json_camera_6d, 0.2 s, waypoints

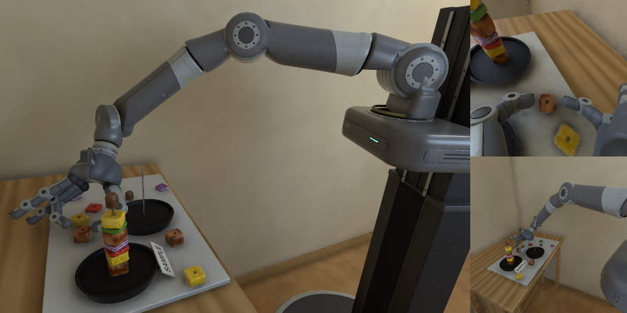R -341 159 652, -10 90 -42, -99 -12 -3, 46, tips 0 -36 158, 30 125 157, 0 34 160, -30 125 157. Base. Camera 443, 7 -93 -35
{"arm": {"position": [-0.341, 0.159, 0.652], "rotation": [0.077, -0.412, -0.908, -0.992, -0.123, -0.028], "gripper": 0.046, "thumb": [0.000, -0.036, 0.158], "index": [0.030, 0.125, 0.157], "middle": [0.000, 0.034, 0.160], "ring": [-0.030, 0.125, 0.157]}, "base": [0.000, 0.000, 0.000]}

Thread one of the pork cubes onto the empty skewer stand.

{"arm": {"position": [-0.343, 0.165, 0.654], "rotation": [0.076, -0.411, -0.908, -0.992, -0.127, -0.026], "gripper": 0.047, "thumb": [0.000, -0.036, 0.157], "index": [0.030, 0.125, 0.157], "middle": [0.000, 0.034, 0.160], "ring": [-0.030, 0.125, 0.157]}, "base": [0.000, 0.000, 0.000]}
